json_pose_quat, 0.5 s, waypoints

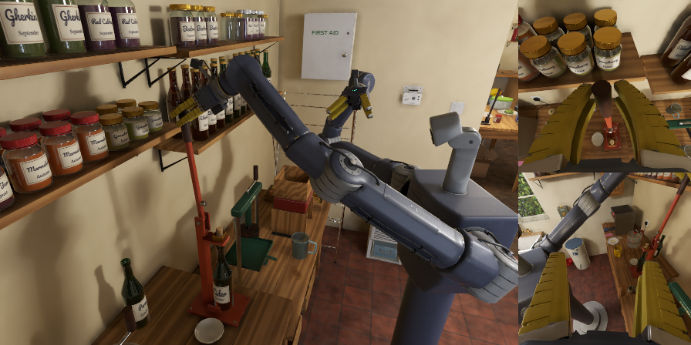R 283 -276 674, 40 86 -32, 86 -48 -20, 110. L 824 -61 726, 79 -28 -55, -33 -94 1, 33. Camera 588 837 975, 1 -90 -43, -100 -1 0
{"right": {"position": [0.283, -0.276, 0.674], "rotation": [0.364, -0.729, -0.360, -0.455], "gripper": 0.110}, "left": {"position": [0.824, -0.061, 0.726], "rotation": [0.084, 0.867, -0.146, 0.469], "gripper": 0.033}}

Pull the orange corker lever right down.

{"left": {"gripper": 0.013}}
